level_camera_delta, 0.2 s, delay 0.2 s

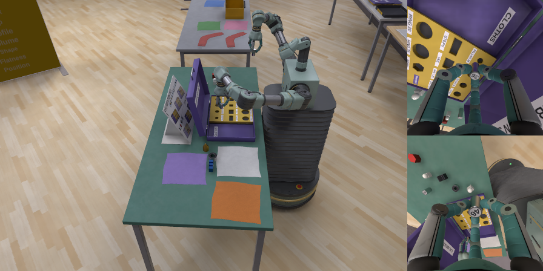R 321 1014 2070, -5 100 0, 60 3 -80, 20, tips 0 -18 146, 16 9 147, -15 9 146. L 75 1196 1678, 0 100 0, -56 0 -83, 14, tips 0 15 146, 13 -8 147, -13 -8 147. Base. Camera 1354, -2 66 75, 100 4 0

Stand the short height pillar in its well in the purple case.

R500500500500500500485t501513494i481488489m513493493 L472563520500500501486t500490495i479510487m519506491 B500500500
